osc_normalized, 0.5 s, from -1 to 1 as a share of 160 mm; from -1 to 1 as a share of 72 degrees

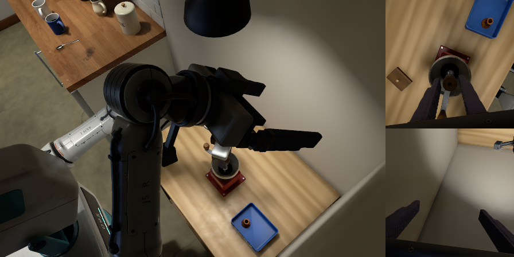R 554 -142 699, 77 -18 -62, 8 98 -18, 128. L 565 33 178, 0 0 -100, -81 -58 0, 39. Base. Camera 325 -302 1092, 20 48 -85, 84 -53 -10

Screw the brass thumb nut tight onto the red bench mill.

[0.000, 0.000, 0.000, 0.000, 0.000, 0.000, -1.00, 0.001, -0.003, 0.000, 0.000, 0.000, 0.782, 0.39, 0.000, 0.000, 0.000]
